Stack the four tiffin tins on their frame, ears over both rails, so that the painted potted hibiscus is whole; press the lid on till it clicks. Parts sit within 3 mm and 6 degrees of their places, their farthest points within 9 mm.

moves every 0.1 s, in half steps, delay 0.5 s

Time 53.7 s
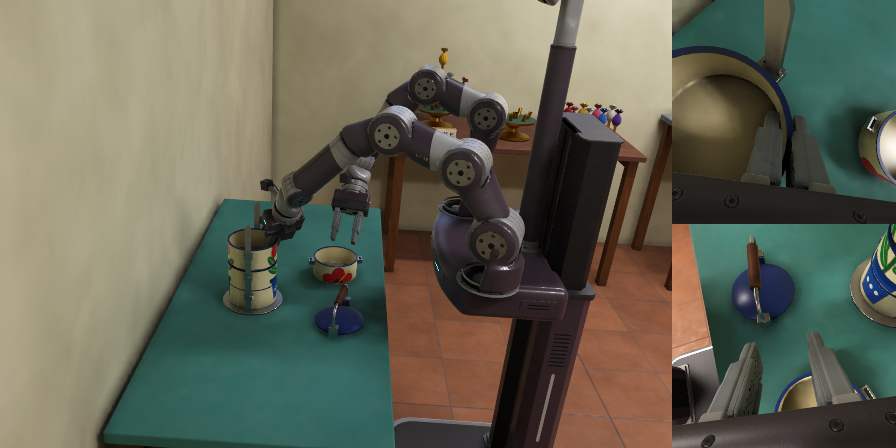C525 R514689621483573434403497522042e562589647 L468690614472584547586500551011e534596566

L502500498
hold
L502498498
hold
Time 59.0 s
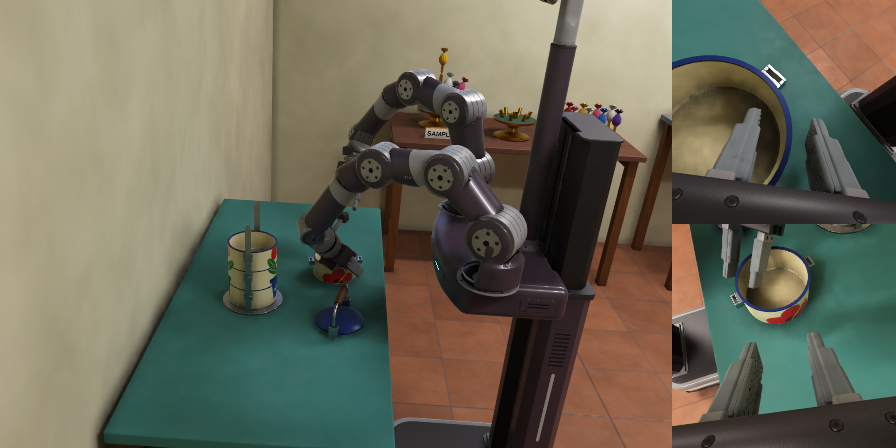C525 R517689676482573434403496522042e560597677 L524716633551572547568500427042e530621581

L502500498
hold
hold
L502478498
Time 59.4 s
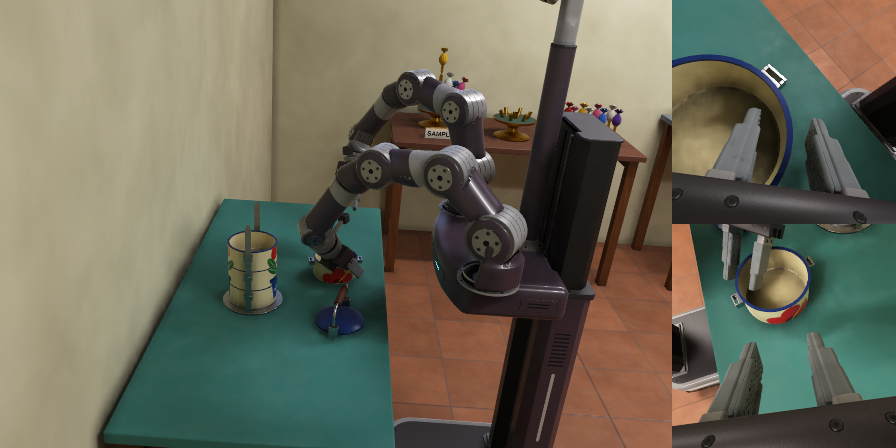C525 R517689676482573434403496522042e560598677 L524716633551572547568500427019e530621581

L500454496502498500500
L494426492502492502500
R502496496 L489408483500486500500
L483398477500478500500
L475398473500472500500
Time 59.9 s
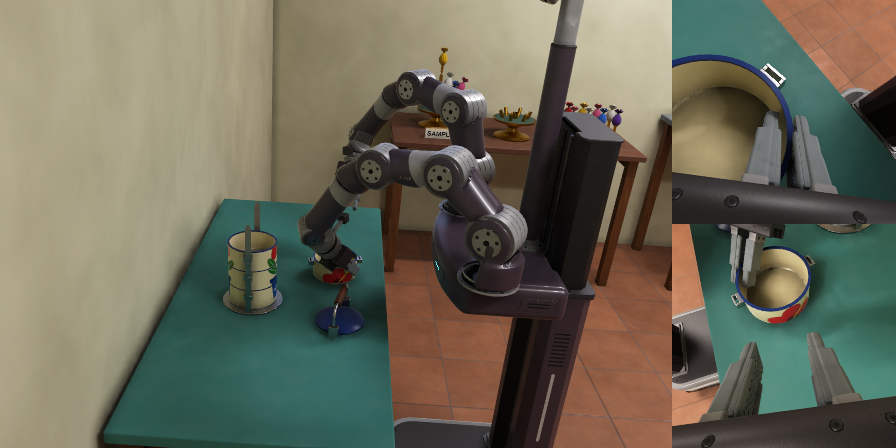C525 R517689676482573434403496522042e559598677 L524715633551572547568499427012e531620581

L469402469500468500500
L466408466500464498500
L464416466502462498500
L459422468502462500500
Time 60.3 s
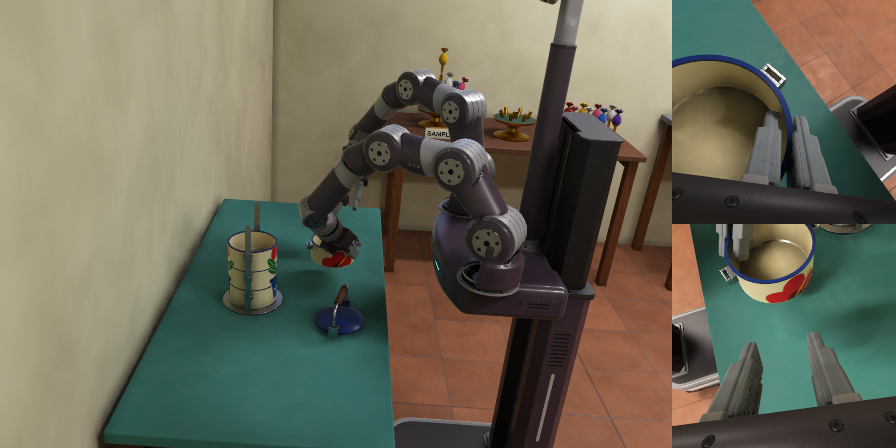C525 R517689676482573434403496522042e560597677 L522700631547572551574500433012e533609577

L457430468500464500500
L455434470500464500500
L453440470500462502500
L451444470500462502500
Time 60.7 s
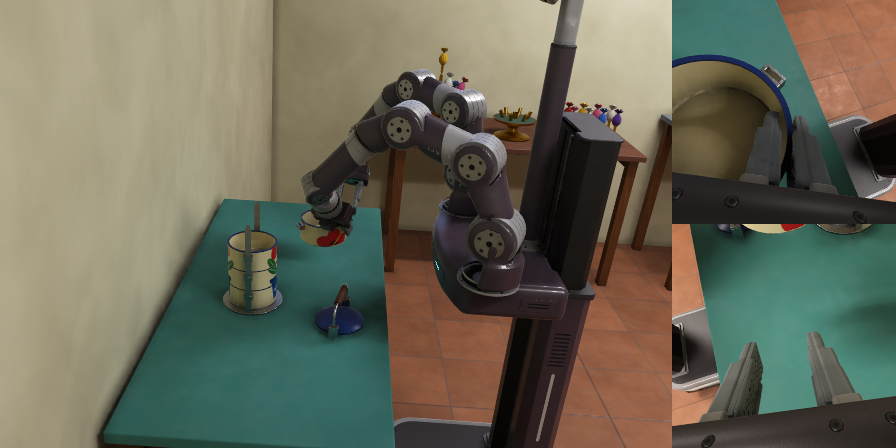C525 R517689676482573434403496522042e559597677 L515680625533572561589499453012e540593568

L449448472500462500500
L445454473500462500500
L441460473500464502500
L437464471500462502500
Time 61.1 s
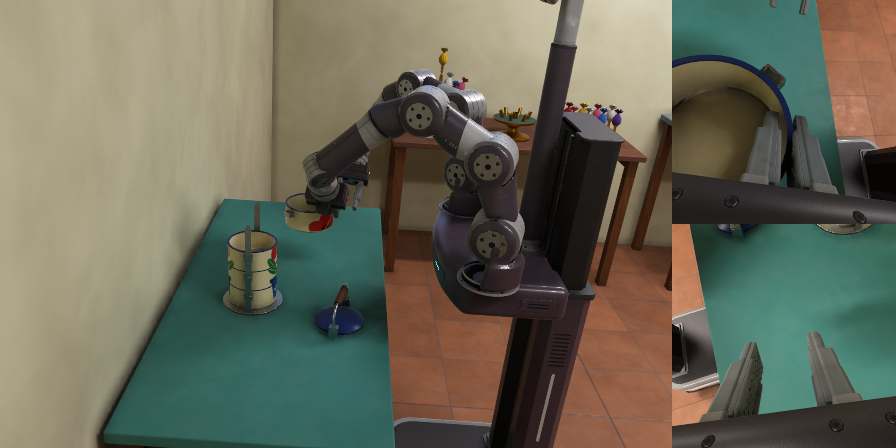C525 R517689676482573434403496522042e559597677 L504665618512572568599499483012e549582558

L433470471500462502500
L429478471500462502500
L423486470502464502500
L423496472502466502500
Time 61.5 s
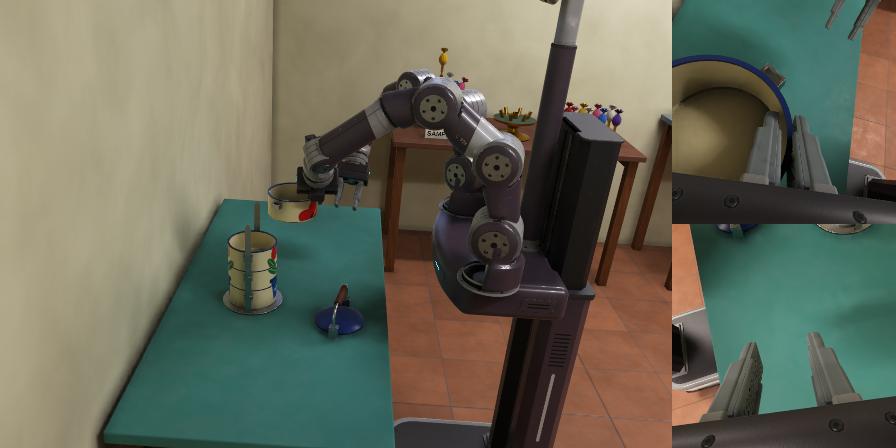C525 R517689676482573434403496522042e559597677 L493656613495572569600499508012e552578555

L429504475500470502500
L443508479500476502500
L468504489
hold
